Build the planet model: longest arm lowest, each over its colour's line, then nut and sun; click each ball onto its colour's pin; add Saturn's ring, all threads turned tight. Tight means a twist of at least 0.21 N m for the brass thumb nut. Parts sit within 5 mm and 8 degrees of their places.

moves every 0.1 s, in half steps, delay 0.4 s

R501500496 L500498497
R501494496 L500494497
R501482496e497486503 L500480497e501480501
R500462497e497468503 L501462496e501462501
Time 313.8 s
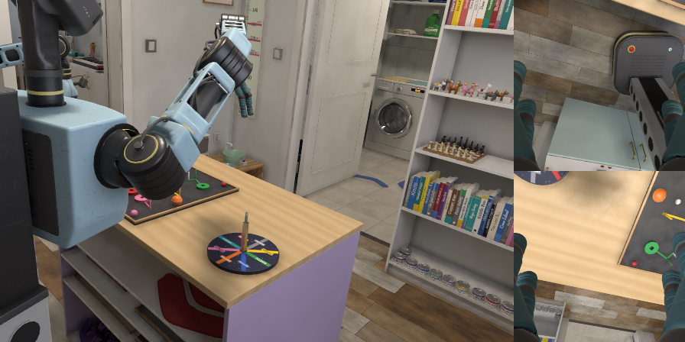C520 R485560545500600500412500548112t519434631i519566631m481566631r481434631e484522470 L367582547500600500588500453112t519566631i519434631m481434631r481566631e300549517

R500446497e497454503 L501446496e501446501
R500438494e494450506 L501436496e503440503
R500442494e496452504 L500440497e503442503
R501446496e496452504 L501444499e501446501
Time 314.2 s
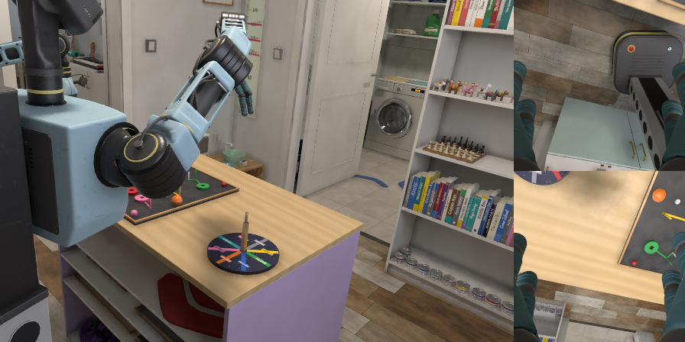C520 R485555545500600500412500548112t519434631i519566631m481566631r481434631e483519470 L367577547500600500588500453112t519566631i519434631m481434631r481566631e300546517

R500452497e499452504 L500452497e501448501
R500462497e506452500 L501462496e500452500
Re506470500 L501478496
R501492496
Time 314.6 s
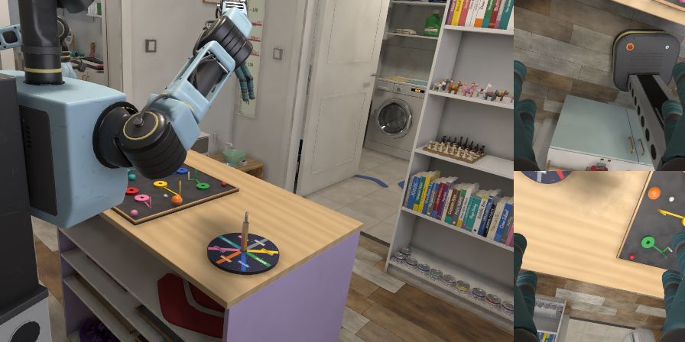C520 R485546545500600500412500548112t519434631i519566631m481566631r481434631e483509470 L367568547500600500588500453112t519566631i519434631m481434631r481566631e300536517

hold
hold
hold
hold
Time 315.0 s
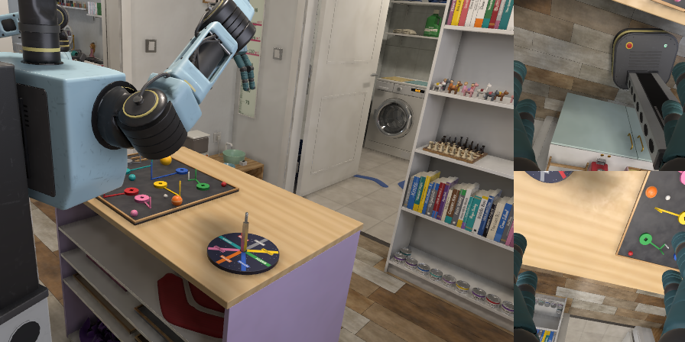C520 R484541545500600500412500548112t519434631i519566631m481566631r481434631e484503470 L367563547500600500588500453112t519566631i519434631m481434631r481566631e300530517

hold
B499501496
B498504490
B496507482
B494509475
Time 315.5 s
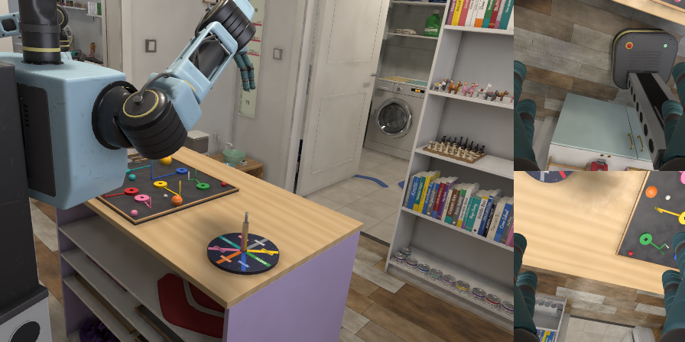C520 R485541545500600500412500548112t519434631i519566631m481566631r481434631e484503470 L367563547500600500588500453112t519566631i519434631m481434631r481566631e300530517

B492511467
B491514461
B490517454
B489519448
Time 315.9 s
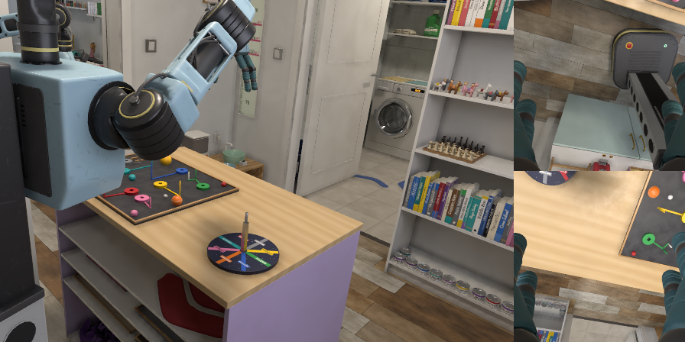C520 R487541540500600500415500552112t519434631i519566631m481566631r481434631e482503465 L370563549500600500586500448112t519566631i519434631m481434631r481566631e301530522

B488521442
B487523438
B486524433
B485526429
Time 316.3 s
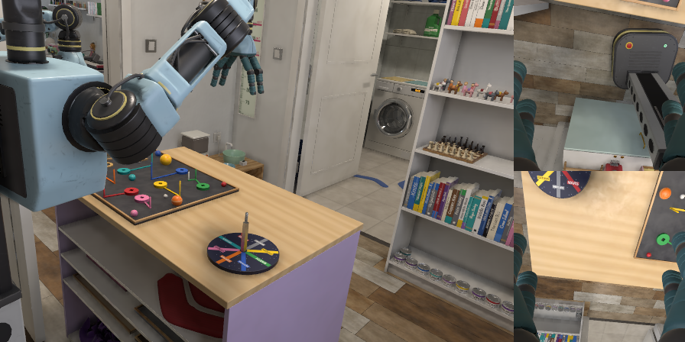C520 R492541529500600500421500562112t519434631i519566631m481566631r481434631e478503453 L377563550500600500579500439112t519566631i519434631m481434631r481566631e306530534

B484527425
B483528422
B483529419
B483531418
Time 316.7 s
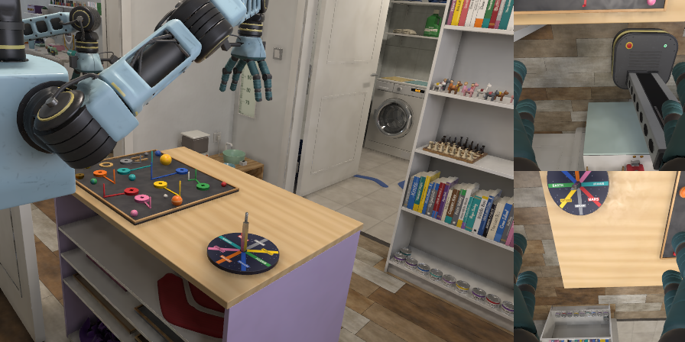C520 R497541509500600500435500576112t519434631i519566631m481566631r481434631e468503437 L388563553500600500565500424112t519566631i519434631m481434631r481566631e316530550

B483531417
B483530417
B483530417
B483530419
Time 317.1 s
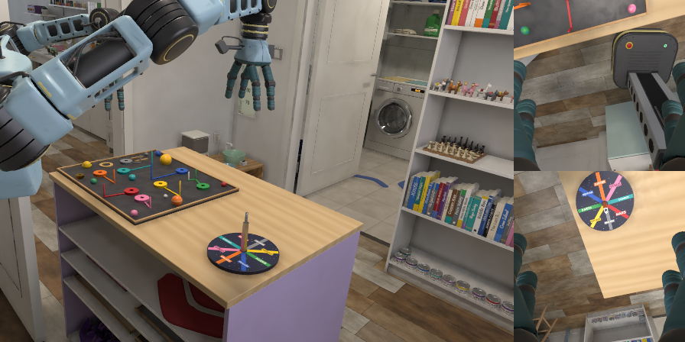C520 R498541482500600500455500589112t519434631i519566631m481566631r481434631e452503420 L403563551500600500545500411112t519566631i519434631m481434631r481566631e333530567

B483529420
B484528423
B484527426
B485526429
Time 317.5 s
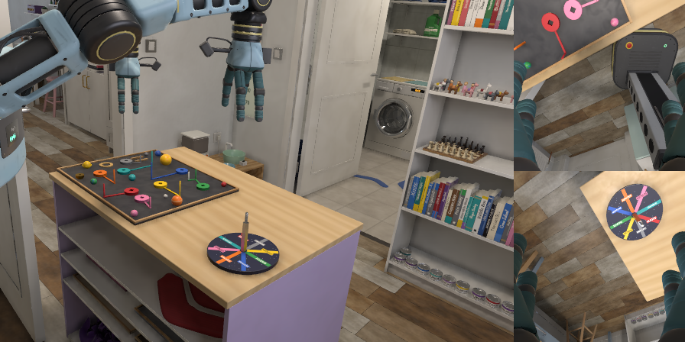C520 R492541456500600500479500598112t519434631i519566631m481566631r481434631e432503407 L417563547500600500521500402112t519566631i519434631m481434631r481566631e353530579

B486524433
B487523439
B488521444
B489518449
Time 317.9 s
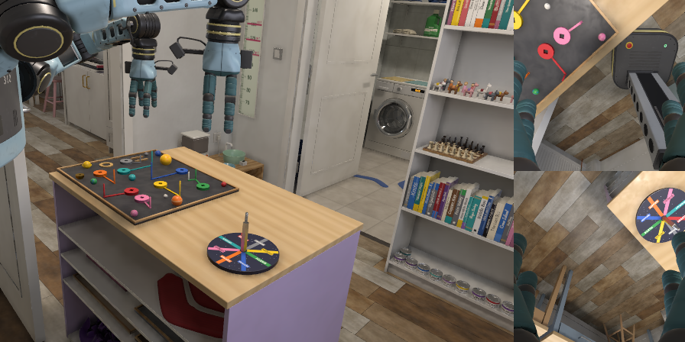C520 R481541434500600500502500600112t519434631i519566631m481566631r481434631e411503400 L429563539500600500498500400112t519566631i519434631m481434631r481566631e374530586

B490515456
B492513463
B493511469
B495509476
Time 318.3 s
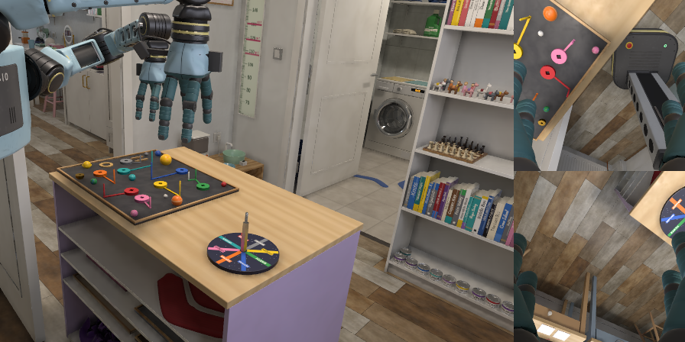C520 R469541419500600500520500598112t519434631i519566631m481566631r481434631e395503398 L437563532500600500480500402112t519566631i519434631m481434631r481566631e391530587

B496506483
B498503491
hold
hold
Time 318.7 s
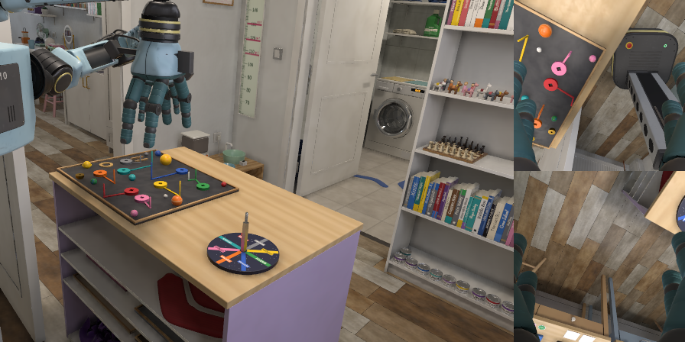C520 R460541411500600500531500595112t519434631i519566631m481566631r481434631e386503398 L441563527500600500469500405112t519566631i519434631m481434631r481566631e400530587

hold
hold
hold
hold
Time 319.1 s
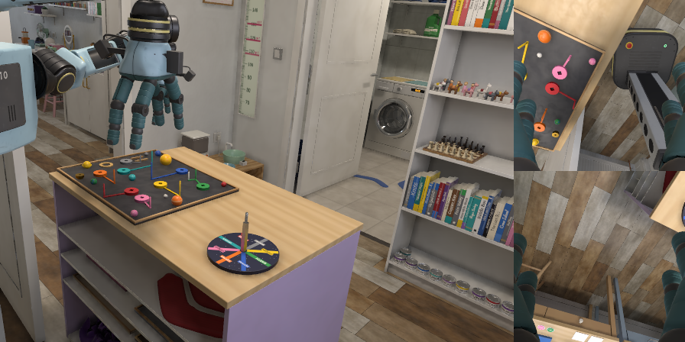C520 R458541409500600500533500594112t519434631i519566631m481566631r481434631e384503398 L442563526500600500467500406112t519566631i519434631m481434631r481566631e401530587

L499498499
L503496497
L510496498500500497500
L514494500499500496500
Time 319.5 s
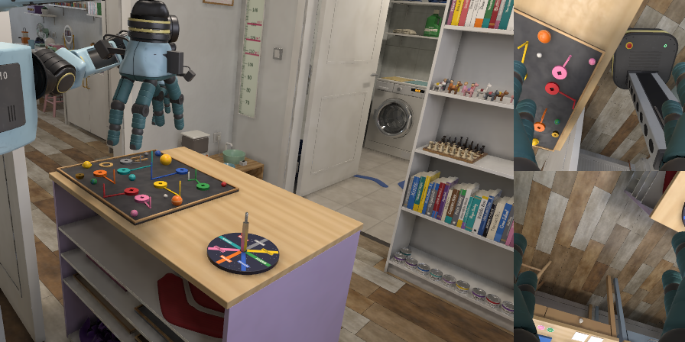C520 R458541409500600500533500594112t519434631i519566631m481566631r481434631e384503398 L442563526500600500467500406112t519566631i519434631m481434631r481566631e401530587

L520492500500498494500e510502496
L524490501499498493500e513504493
L528490500499498493500e515506493
L534490500497498492500e514502491
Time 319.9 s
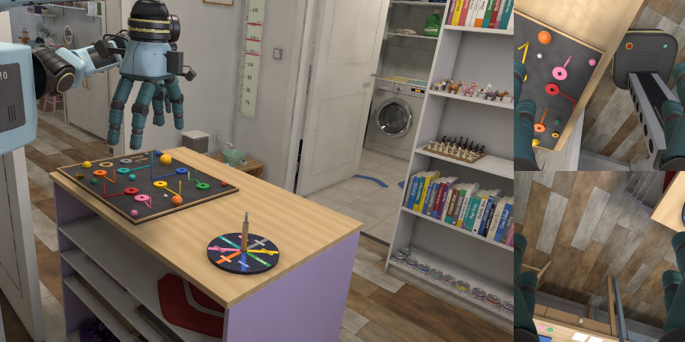C520 R458541409500600500533500594112t519434631i519566631m481566631r481434631e384503398 L444563525501600499467500405112t519566631i519434631m481434631r481566631e402529587

L540490500497498492500e517506491
L544488501496498490500e518508490
L548488502494498492500e520514491
L550490504493496490500e517512491
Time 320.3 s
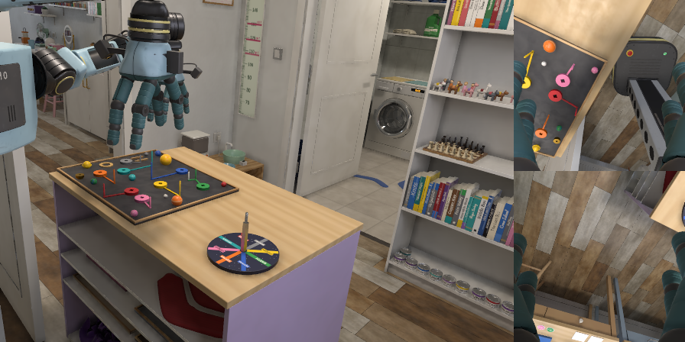C520 R458541409500600500533500594112t519434631i519566631m481566631r481434631e384503398 L448561526504600498468500405112t519566631i519434631m481434631r481566631e404530585

L552494506493496490500e517516491
L552496509491494492500e517520491
L555500515491492492500e521528490
L555504521490490493500e520534491
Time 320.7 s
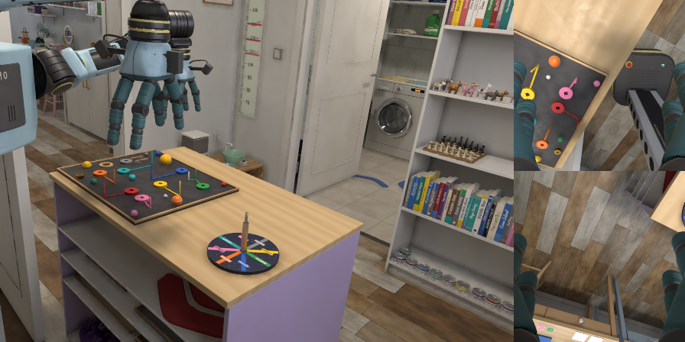C520 R458541409500600500533500594112t519434631i519566631m481566631r481434631e384503398 L459559526510599495470498405112t519566631i519434631m481434631r481566631e407532584

L557510528489488494500e514534494
Re501504501 L554518536490486496500e513538493
Re503504503 L553524546489484497500e508542494
Re503504503 L549532556489482497500e503546497
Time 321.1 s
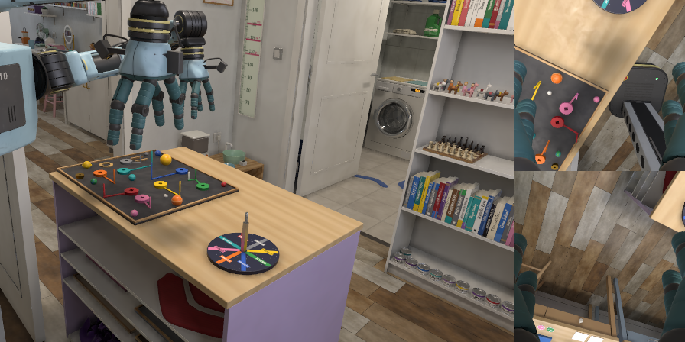C520 R458541409500600500533500594112t519434631i519566631m481566631r481434631e384503398 L468559528514599490473494404112t519566631i519434631m481434631r481566631e410537582

L545540569489478500500e499544499
L536550583490474502500e493546501
L528558594492472503500e487546504
L517564606494470506500e480548506
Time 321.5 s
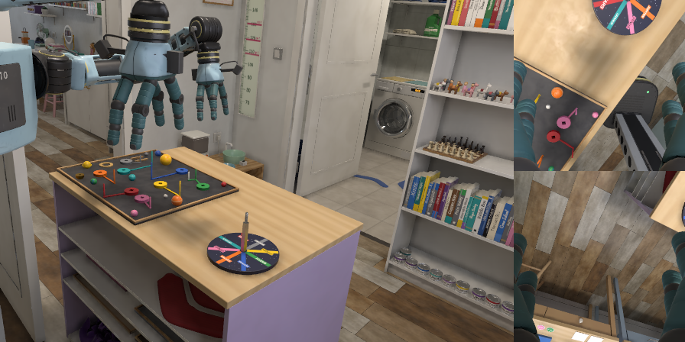C520 R458541409500600500533500594112t519434631i519566631m481566631r481434631e384503398 L479562535517597484482487402112t519566631i519434631m481434631r481566631e412544581

L504570619496468507500e476548507
L490574627496466510500e472546509
L476574633499464510500e465538513
L463572638502464513500e462530513
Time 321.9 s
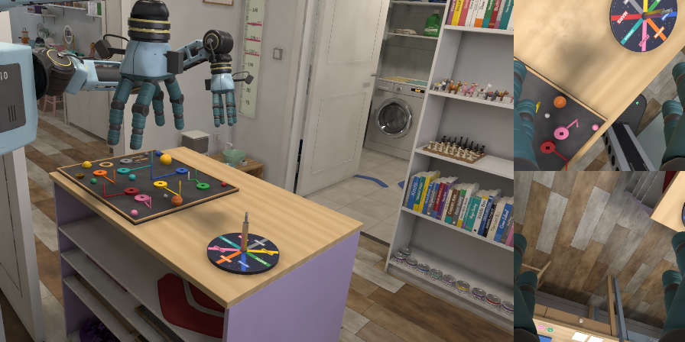C520 R458541409500600500533500594112t519434631i519566631m481566631r481434631e384503398 L486572551517596480498480402112t519566631i519434631m481434631r481566631e409552582

L449570641504464513500e461524515
L437564639507466513500
L427556638507466513500
L419548631509468514500e458506517
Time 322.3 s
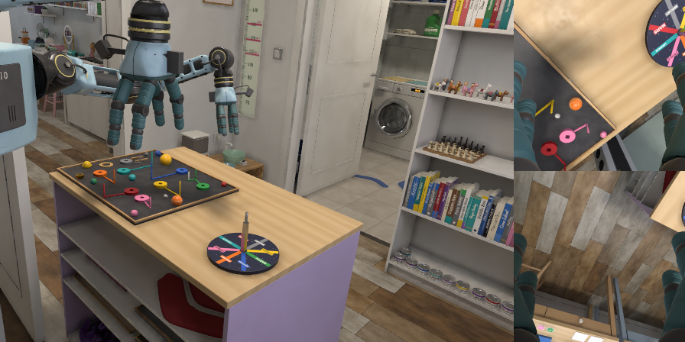C520 R458541409500600500533500594112t519434631i519566631m481566631r481434631e384503398 L485585574516597480520477405112t519566631i519434631m481434631r481566631e403559585

L415540624510468513500e458502517
L412530616511470514500e462496516
L413520606511474511500e465492516
L416512594511476511500e468490513
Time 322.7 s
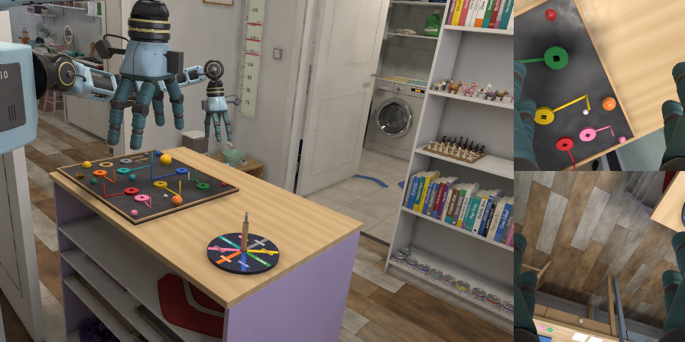C520 R458541409500600500533500594112t519434631i519566631m481566631r481434631e384503398 L474597600512598485542481411112t519566631i519434631m481434631r481566631e395563588

L422506583510480510500e470486513
L429502570510482510500e476488510
L438498557509484508500e480488509
L450496546507488507500e486490506
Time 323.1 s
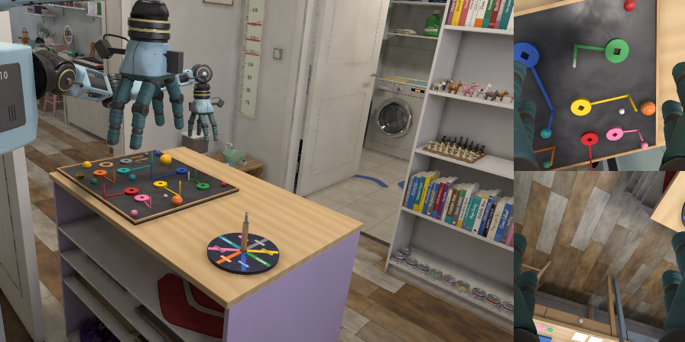C520 R458541409500600500533500594112t519434631i519566631m481566631r481434631e384503398 L458603622507599492558489420112t519566631i519434631m481434631r481566631e387562590

L459496536506490506500e489492503
L472496523506494503500e493494504
L482496513
hold
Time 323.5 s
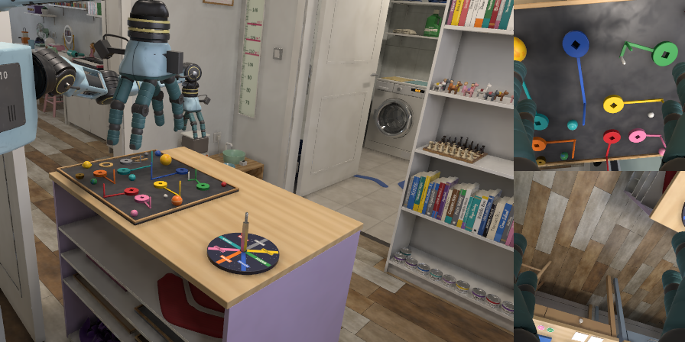C520 R458541409500600500533500594112t519434631i519566631m481566631r481434631e384503398 L446604635502600497568497427112t519566631i519434631m481434631r481566631e383561592

hold
hold
hold
hold
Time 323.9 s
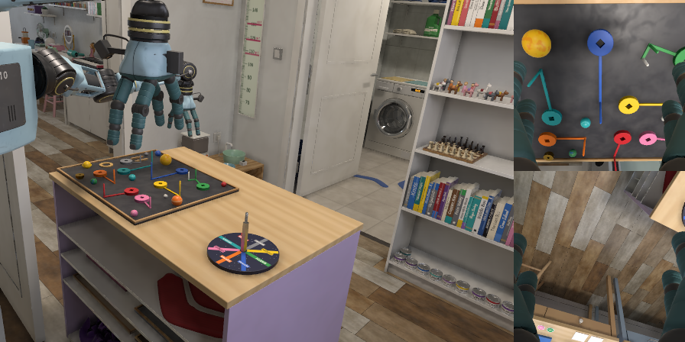C520 R458541409500600500533500594112t519434631i519566631m481566631r481434631e384503398 L441603640500600500570500429112t519566631i519434631m481434631r481566631e381560593

L496496496
hold
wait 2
L496534496t500498500i500502500m500502500r500498500
L497572494500498500500t500488500i500512500m500512500r500488500
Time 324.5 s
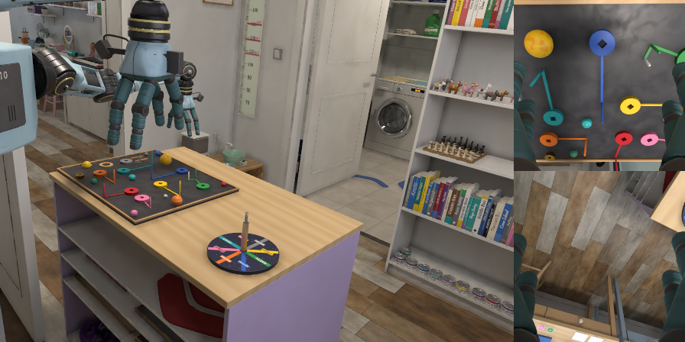C520 R458541409500600500533500594112t519434631i519566631m481566631r481434631e384503398 L441603639500600500570500429112t519566631i519434631m481434631r481566631e381560593

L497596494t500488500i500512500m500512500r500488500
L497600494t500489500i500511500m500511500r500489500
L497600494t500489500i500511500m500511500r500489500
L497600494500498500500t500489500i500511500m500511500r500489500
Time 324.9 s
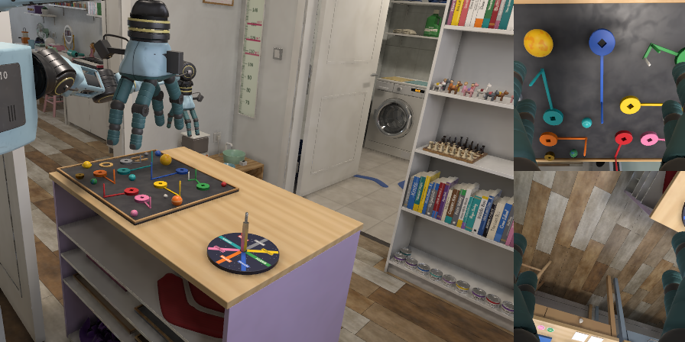C520 R458541409500600500533500594112t519434631i519566631m481566631r481434631e384503398 L441607639500600500570500429112t519565631i519435631m481435631r481565631e380562592

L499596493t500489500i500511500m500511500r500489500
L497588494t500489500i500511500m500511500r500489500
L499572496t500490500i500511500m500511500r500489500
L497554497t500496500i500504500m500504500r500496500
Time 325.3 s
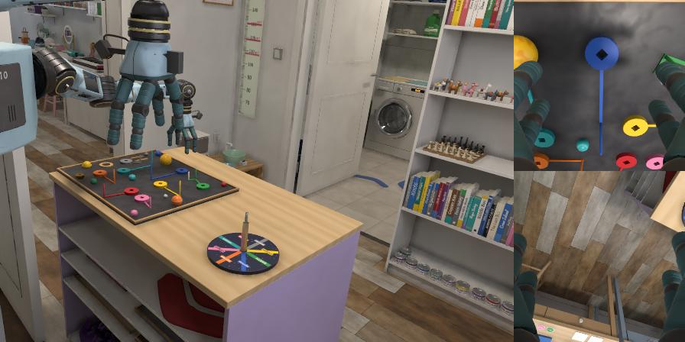C520 R458541409500600500533500594112t519434631i519566631m481566631r481434631e384503398 L441626638499600500571500430083t519549631i519450631m481450631r481550631e381566591

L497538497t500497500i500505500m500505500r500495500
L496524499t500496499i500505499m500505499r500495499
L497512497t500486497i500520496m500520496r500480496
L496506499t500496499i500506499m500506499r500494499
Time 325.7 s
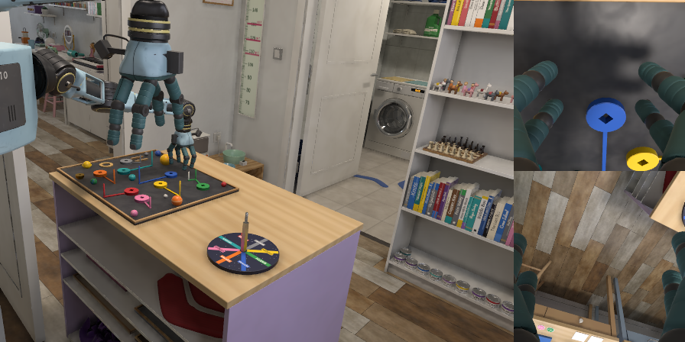C520 R458541409500600500533500594112t519434631i519566631m481566631r481434631e384503398 L441642638499600500572500430057t519535631i519463632m481463632r481537632e385570588

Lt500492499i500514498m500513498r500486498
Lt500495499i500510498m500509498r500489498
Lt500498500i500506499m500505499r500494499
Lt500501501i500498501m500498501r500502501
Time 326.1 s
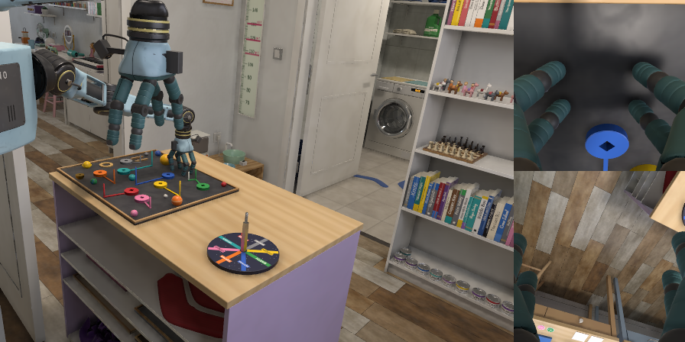C520 R458541409500600500533500594112t519434631i519566631m481566631r481434631e384503398 L441645637500600500572500430040t519528630i519472630m481473630r481529630e387570587

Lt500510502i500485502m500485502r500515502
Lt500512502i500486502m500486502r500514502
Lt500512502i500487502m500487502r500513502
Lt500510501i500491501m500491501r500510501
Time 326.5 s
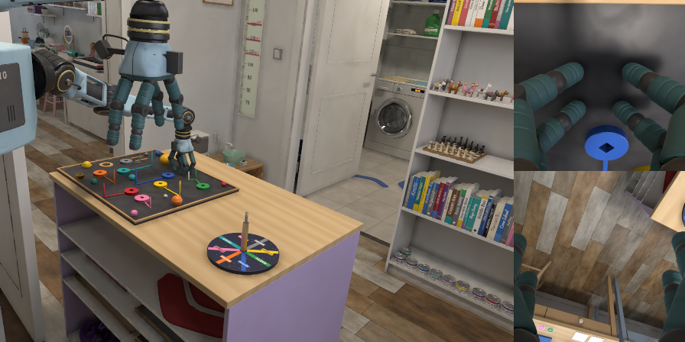C520 R458541409500600500533500594112t519434631i519566631m481566631r481434631e384503398 L441645637500600500572500430028t518525629i519481629m481481629r481519629e387570587

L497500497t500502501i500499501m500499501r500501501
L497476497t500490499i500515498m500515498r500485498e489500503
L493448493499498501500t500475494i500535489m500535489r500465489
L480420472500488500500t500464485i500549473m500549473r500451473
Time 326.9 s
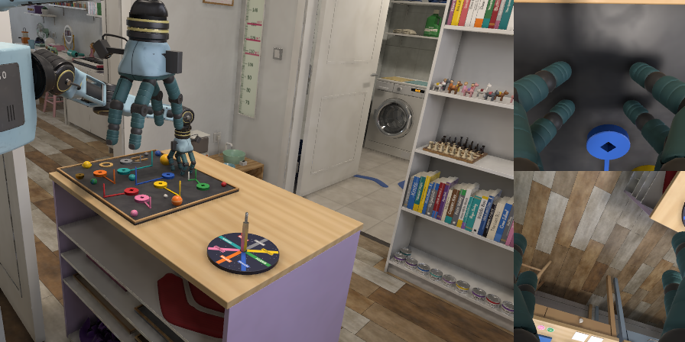C520 R458541409500600500533500594112t519434631i519566631m481566631r481434631e384503398 L441645638500600500572500430050t518534631i519468631m481468631r481532631e387570587

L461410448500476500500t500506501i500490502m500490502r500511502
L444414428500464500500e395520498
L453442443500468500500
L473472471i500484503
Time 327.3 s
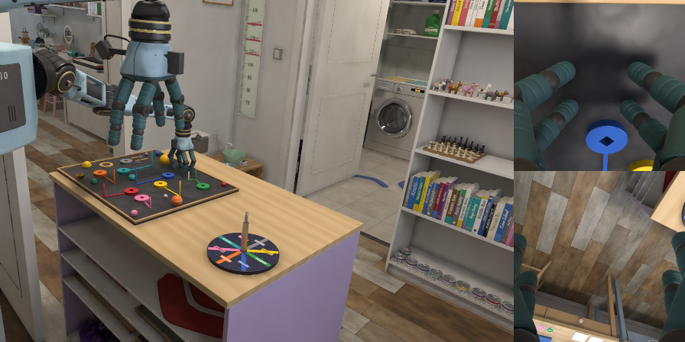C520 R459541410500600500533500594112t519434631i519566631m481566631r481434631e384503398 L441638636500600499573500432001t518512626i519496623m481494624r481506624e381570589

L491492492
Lr500502500
hold
hold
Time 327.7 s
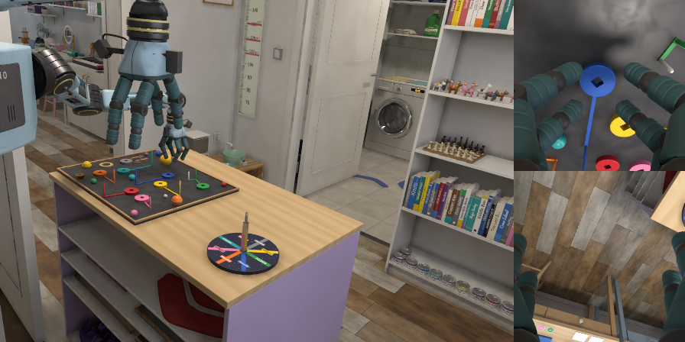C520 R458541409500600500533500594112t519434631i519566631m481566631r481434631e384503398 L433627627501600501584500445040t518529631i519473631m481473631r481528631e366573589

L494496494
L484488485500506500500
L477480475500512500500
L479482479
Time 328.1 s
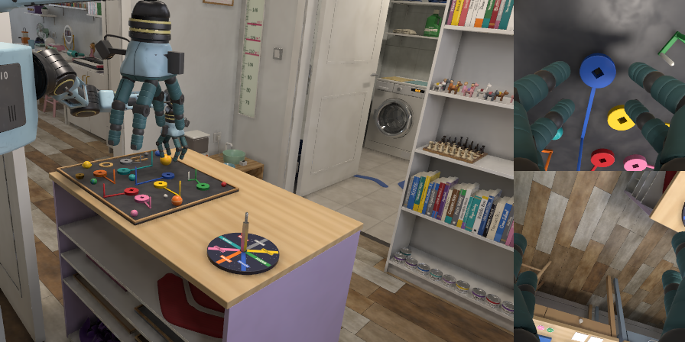C520 R458541409500600500533500594112t519434631i519566631m481566631r481434631e384503398 L433627627500600500584500446045t518531631i519469631m481470631r481531631e366573589

L487490487500506500500
hold
hold
hold
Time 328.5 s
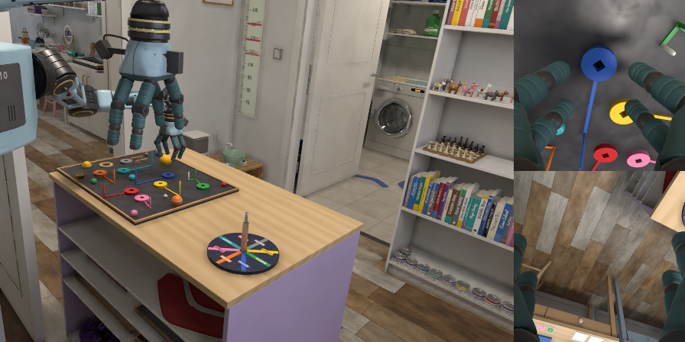C520 R458541409500600500533500594112t519434631i519566631m481566631r481434631e384503398 L431625624500600500582500443045t518531631i519469631m481470631r481531631e362573588

hold
hold
L499540499
L500584500
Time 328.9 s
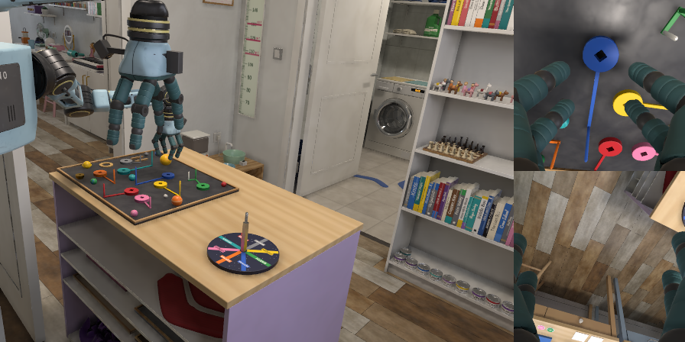C520 R458541409500600500533500594112t519434631i519566631m481566631r481434631e384503398 L430624623500600500581500441045t518531631i519469631m481470631r481531631e362573588

L500606500
L500598500
L499568499
L499538499
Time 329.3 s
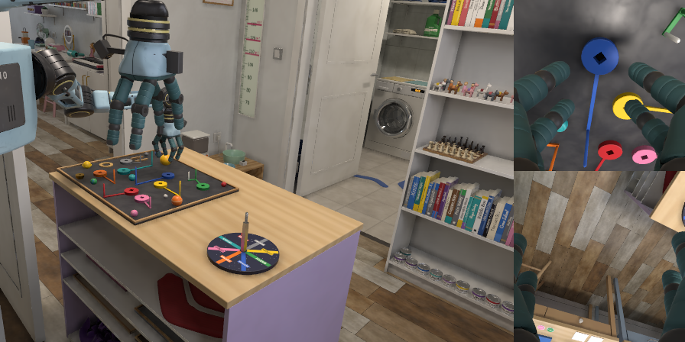C520 R458541409500600500533500594112t519434631i519566631m481566631r481434631e384503398 L430631623500600500581500441045t518531631i519469631m481470631r481531631e362575587

L496514499
L496506499
Lm500499500
Lt500495500i500506500m500506500r500494500
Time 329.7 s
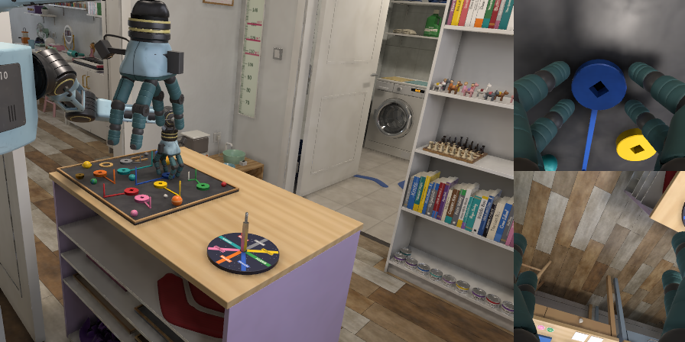C520 R458541409500600500533500594112t519434631i519566631m481566631r481434631e384503398 L431645623500600500581500441045t518530631i519469631m481470631r481531631e365577586

Lt500489500i500512500m500511500r500488500
Lt500491500i500509500m500509500r500491500
Lt500496499i500507498m500509498r500492498
Lt500493497i500513496m500515495r500488496
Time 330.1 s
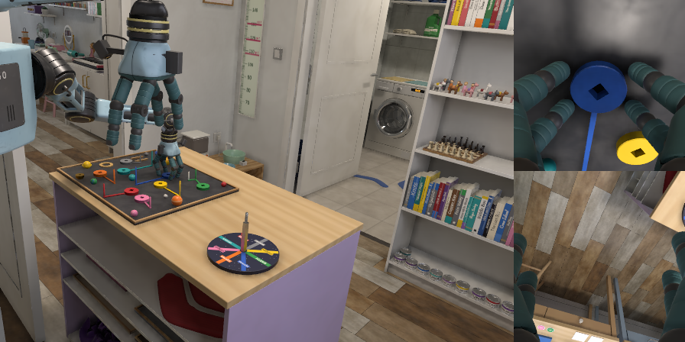C520 R458541409500600500533500594112t519434631i519566631m481566631r481434631e384503398 L431645623500600500581500441045t518530631i519469631m481469631r481531631e365577586

Lt500490496i500517494m500520493r500483494
L497498500m500518495r500484495
L497460500i500514496e492498500
L497418500t500491498
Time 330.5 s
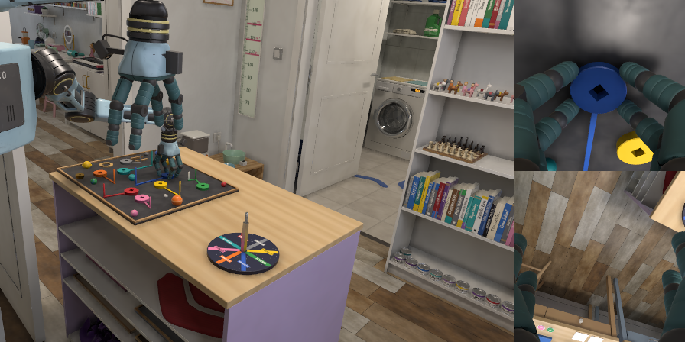C520 R458541409500600500533500594112t519434631i519566631m481566631r481434631e384503398 L430645623500600500581500441030t519523630i519477630m481476631r481524630e365577586

L496384499m500516495
L494380497
L496416496500500500500
L499458499
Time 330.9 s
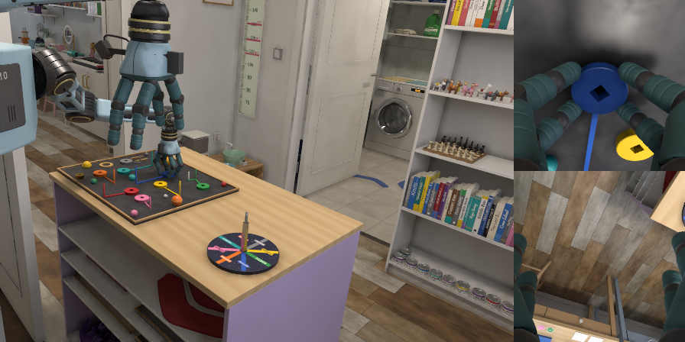C520 R458541410500600500533500594112t519434631i519566631m481566631r481434631e384503398 L431637623500600500581500441028t519522630i519478630m481477631r481523630e363577586

hold
hold
hold
hold
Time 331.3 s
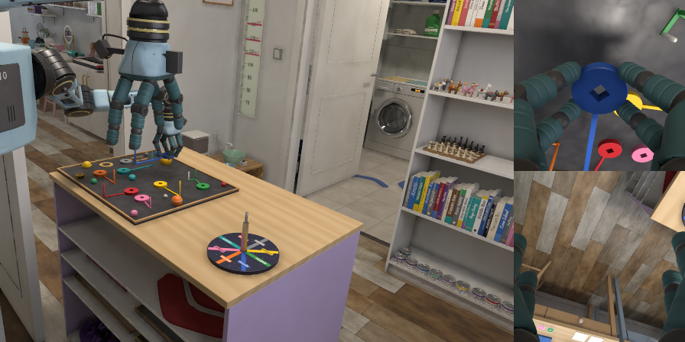C520 R458541409500600500533500594112t519434631i519566631m481566631r481434631e384503398 L430624623501600500581500441028t519522630i519478630m481477631r481523630e362573588

L497498497 B501500500
B508496500
B520490500
B533484501
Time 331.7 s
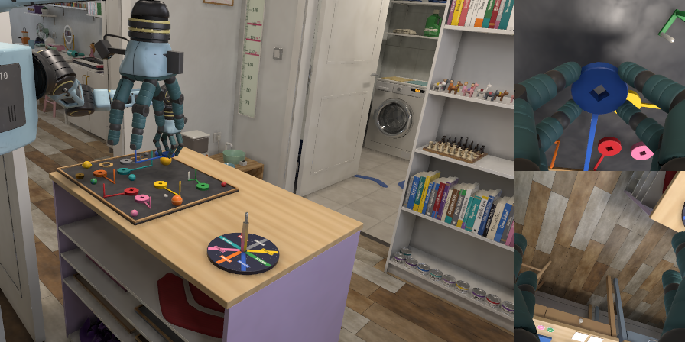C520 R458541409500600500533500594112t519434631i519566631m481566631r481434631e384503398 L430623623500600500581500441028t519522630i519478630m481477631r481523630e362573588

B542481501
B545479501
B541481500
B532485501
